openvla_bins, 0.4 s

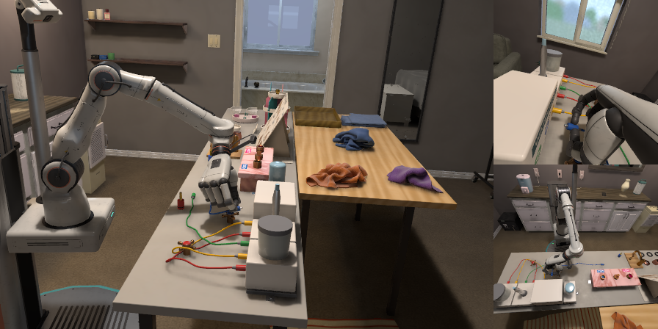R -43 153 1380, 28 95 11, -34 20 -92, 0, tips 24 49 155, 33 76 157, 9 64 89, -15 61 80, -31 60 72. Base. Camera 672, 4 -94 -34

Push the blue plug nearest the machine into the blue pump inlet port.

127 134 127 105 91 123 0 129 128 128 128 128 128 128 128 128 128 128 128 128 128 128 128 128 128
